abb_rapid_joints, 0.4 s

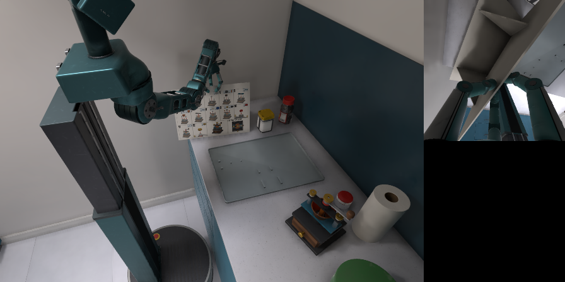R joints -54 56 73 17 -100 154, 397 464 280, 0 -14 -99, -5 -99 14, 18, tips 0 -4 148, 21 12 153, -21 12 152. Torso joints 810. Base. Camera 209 -690 991, 11 72 -68, 98 -19 -4
MoveAbsJ [-53.5,56.0,72.6,17.3,-100.4,153.8], vmax, fine, tool0;
g_MoveTo 18.1;
Set_thumb [0.0,-4.0,148.4];
Set_index [20.9,12.1,152.5];
Set_middle [-20.7,12.0,152.3];
Set_torso [810.2];
Set_base [0.0,0.0,0.0];

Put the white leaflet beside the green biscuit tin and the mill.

MoveAbsJ [-53.4,59.7,76.4,17.3,-108.6,155.8], vmax, fine, tool0;
g_MoveTo 2.5;
Set_thumb [0.0,3.1,143.6];
Set_index [17.6,8.4,151.1];
Set_middle [-18.0,8.1,151.2];
